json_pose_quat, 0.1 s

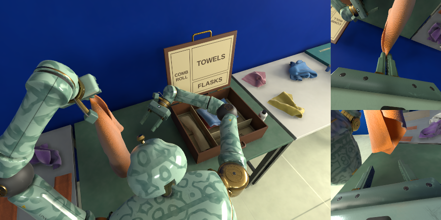R 531 -51 173, -45 83 -34, 88 48 1, 64. L 455 127 522, 62 -14 -77, 2 99 -17, 4. Base. Camera -30 48 924, 62 -22 -75, -38 -92 -5
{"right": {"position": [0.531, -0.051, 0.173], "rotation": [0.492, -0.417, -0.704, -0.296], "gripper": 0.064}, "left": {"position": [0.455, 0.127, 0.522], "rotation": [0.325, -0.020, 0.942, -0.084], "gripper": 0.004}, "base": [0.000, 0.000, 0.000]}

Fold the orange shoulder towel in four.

{"right": {"position": [0.539, -0.035, 0.173], "rotation": [0.512, -0.378, -0.724, -0.266], "gripper": 0.060}, "left": {"rotation": [0.325, -0.018, 0.942, -0.084], "gripper": 0.003}}
